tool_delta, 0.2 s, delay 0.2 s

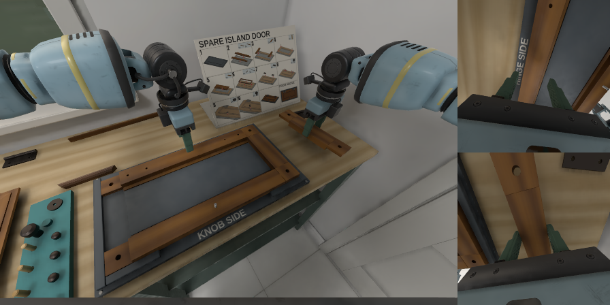R 281 384 444, 1 100 2, 81 -2 59, 51. L -127 353 359, 0 100 0, 48 0 -88, 60. Base. Head 0 49. Camera 444, 0 75 66, 100 0 0

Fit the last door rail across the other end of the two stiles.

R456461477501499476490 L500500499500500500500 B500500500
